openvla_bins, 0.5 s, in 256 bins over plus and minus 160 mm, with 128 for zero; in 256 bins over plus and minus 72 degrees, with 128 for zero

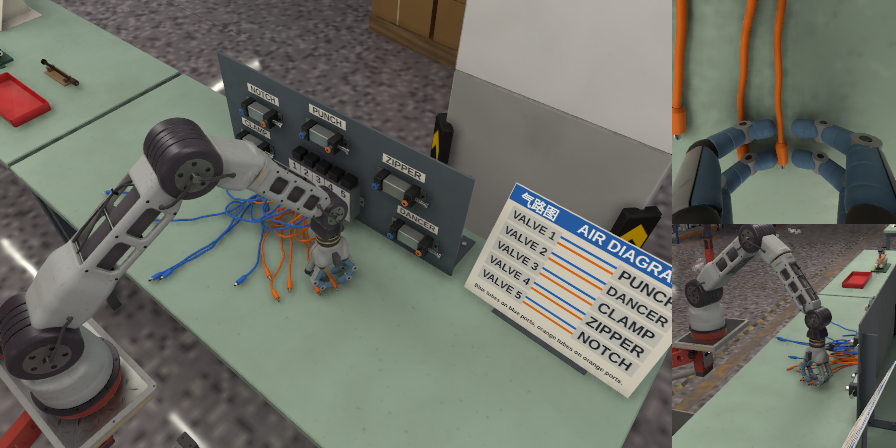R -10 144 1335, 5 72 69, 91 -32 26, 14, tips 19 -15 131, 18 15 131, -18 15 131, -18 -15 131. Base. Camera 1089, -2 -67 -74

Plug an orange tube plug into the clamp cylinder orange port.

128 131 131 128 128 128 29 128 128 128 128 128 128 128 128 128 128 128 128 128 128 128
